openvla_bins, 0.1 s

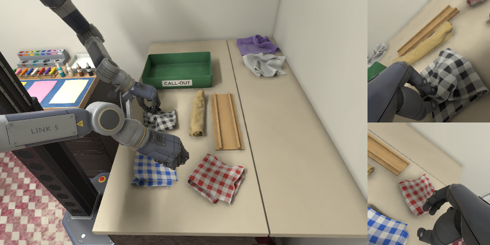R -41 104 636, 6 64 77, 100 -6 -3, 32, tips 15 23 125, 24 70 126, 6 70 125, -10 41 66, -22 40 59. L -129 -47 942, 18 70 69, -98 12 14, 0, tips 14 -34 125, 24 -47 125, 6 -50 125, -10 -43 56, -22 -42 51. Base. Camera 641, -7 -72 -70

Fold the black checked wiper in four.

128 128 128 128 128 128 85 128 128 128 128 128 128 128 128 128 128 128 128 128 128 128 128 128 128 128 127 129 0 128 128 128 128 128 128 128 128 128 128 128 128 128 128 128 128 128 128
